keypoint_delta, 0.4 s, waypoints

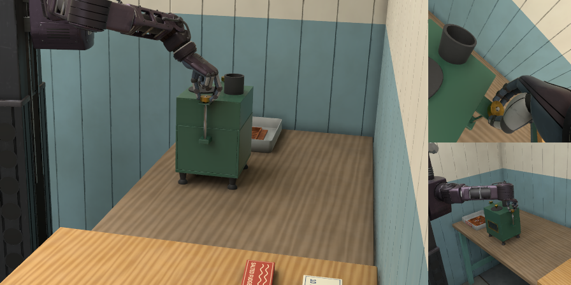R -12 413 1711, 1 100 1, 97 -1 -25, 21, tips 12 22 104, 21 56 105, 5 57 105, -8 35 47, -18 35 43. Base. Camera 683, 1 30 95, 100 -3 0

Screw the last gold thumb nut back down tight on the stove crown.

R500500500515499497485499499t505527490i497485495m500488495r500500500l501499500 B500500500
